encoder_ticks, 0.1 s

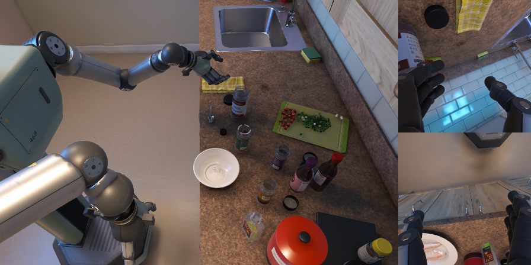R joints 137 47 -126 116 -77 27 62, 470 -273 172, 0 0 -100, 0 100 0, 126, tips 0 -75 145, 23 74 147, 0 74 147, -23 74 147. L joints 27 31 -10 118 -5 -95 -77, 656 384 186, 72 42 -55, -18 88 44, 63, tips 0 41 145, 23 -40 146, 0 -40 147, -23 -40 147. Torso joints 737. Camera 651 -460 828, -7 62 -78, 100 8 -2
3608,2581,612,3372,1168,2360,2758,126,0,-75,145,23,74,147,0,74,147,-23,74,147,2360,2400,1938,3387,1990,968,1169,63,0,41,145,23,-40,146,0,-40,147,-23,-40,147,737

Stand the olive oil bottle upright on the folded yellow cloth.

3610,2581,613,3372,1167,2362,2758,126,0,-75,145,23,74,147,0,74,147,-23,74,147,2436,2449,1837,3406,1909,1091,1338,64,0,41,145,23,-40,146,0,-40,147,-23,-40,147,735
